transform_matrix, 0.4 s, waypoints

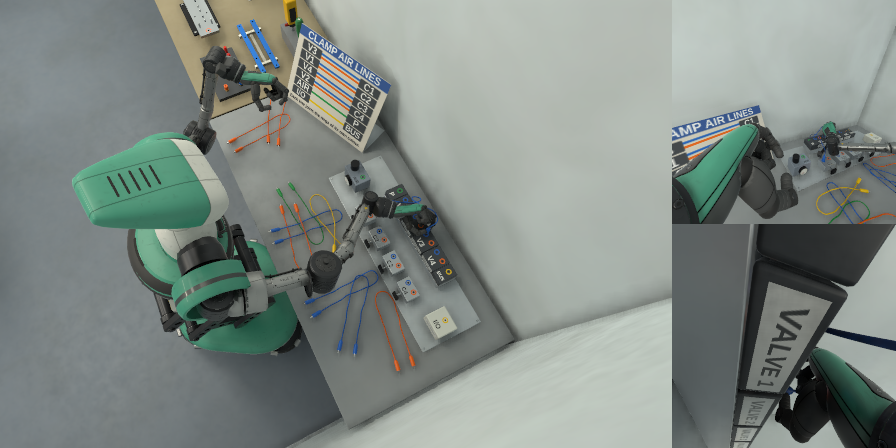R 716 -236 94, 21 -94 -28, 94 12 32, 1, tips 15 35 106, 23 55 108, 7 46 62, -10 43 55, -22 42 51. L 408 258 326, 9 -70 -71, -98 8 -20, 13, tips 17 -27 106, 17 -67 108, 7 -43 74, -10 -41 66, -22 -39 60. Base. Camera 222 -551 1425, 16 33 -93, 90 -43 0
right matrix: 0.263 0.942 0.211 0.716 0.330 0.118 -0.937 -0.236 -0.907 0.316 -0.280 0.094; gripper: 0.001; thumb: 0.015 0.035 0.106; index: 0.023 0.055 0.108; middle: 0.007 0.046 0.062; ring: -0.010 0.043 0.055; little: -0.022 0.042 0.051
left matrix: -0.202 -0.975 0.088 0.408 -0.709 0.084 -0.700 0.258 0.676 -0.204 -0.708 0.326; gripper: 0.013; thumb: 0.017 -0.027 0.106; index: 0.017 -0.067 0.108; middle: 0.007 -0.043 0.074; ring: -0.010 -0.041 0.066; little: -0.022 -0.039 0.060
base: 0.000 0.000 0.000

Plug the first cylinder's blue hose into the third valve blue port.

right matrix: 0.260 0.943 0.209 0.717 0.326 0.119 -0.938 -0.237 -0.909 0.312 -0.276 0.094; gripper: 0.000; thumb: 0.019 0.052 0.096; index: 0.022 0.040 0.098; little: -0.021 0.042 0.051
left matrix: -0.202 -0.976 0.087 0.409 -0.709 0.084 -0.700 0.258 0.675 -0.203 -0.709 0.326
